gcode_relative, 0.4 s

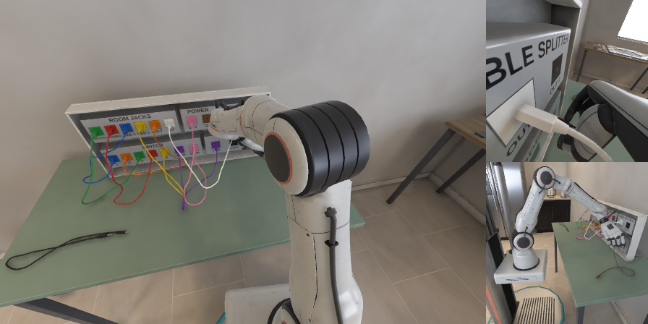R 697 38 88, 42 4 -91, 12 -99 1, 0, tips 25 52 154, 26 78 157, 8 64 88, -14 61 79, -32 60 72. Base. Camera 23 149 660, 71 -7 -70, -10 -100 0

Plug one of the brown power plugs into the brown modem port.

G91 G1 X4.8 Y0.6 Z-0.3
